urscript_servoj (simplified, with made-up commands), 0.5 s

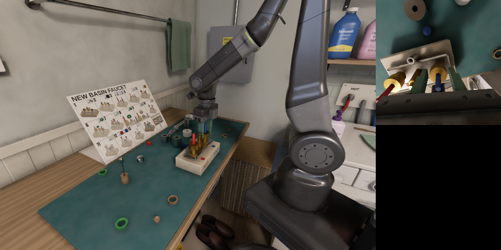R joints -28 22 109 0 49 -169, 405 107 106, 0 0 -100, 28 -96 0, 44. Torso joints 485. Base. Camera -89 521 441, 76 -50 -42, -55 -83 0
servoj([-0.4822, 0.3847, 1.8961, -0.0001, 0.8624, -2.9416])
rq_move(153)
set_torso([0.485])
set_base([0.000, 0.000, 0.0000])

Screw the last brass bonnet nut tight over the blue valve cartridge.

servoj([-0.4801, 0.3858, 1.8962, 0.0030, 0.8612, -2.4460])
rq_move(197)
